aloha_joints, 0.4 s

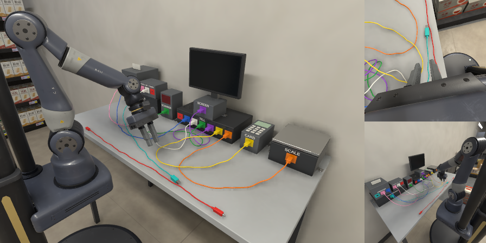R joints 24 0 121 -32 48 80, 290 -202 106, 5 -46 -89, -100 -9 -1, 25. Torso joints 437. Base. Camera -183 -790 551, 66 61 -44, 67 -74 0
[0.427, 0.005, 2.120, -0.563, 0.844, 1.403, 0.23, 0.437, 0.000, 0.000, 0.000]

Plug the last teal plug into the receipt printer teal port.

[0.703, 0.223, 2.020, -0.627, 0.715, 1.439, 0.23, 0.437, 0.000, 0.000, 0.000]
